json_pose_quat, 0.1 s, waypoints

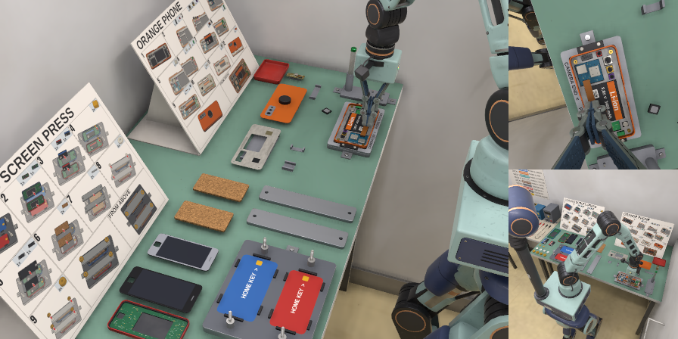R 331 -303 38, 0 0 -100, 100 0 0, 0. Base. Camera 177 984 933, 25 -72 -64, -94 -34 2
{"arm": {"position": [0.331, -0.303, 0.038], "rotation": [0.000, -0.705, -0.709, -0.002], "gripper": 0.000}, "base": [0.000, 0.000, 0.000]}

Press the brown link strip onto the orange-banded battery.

{"arm": {"position": [0.331, -0.304, 0.029], "rotation": [0.000, -0.705, -0.709, -0.001]}}
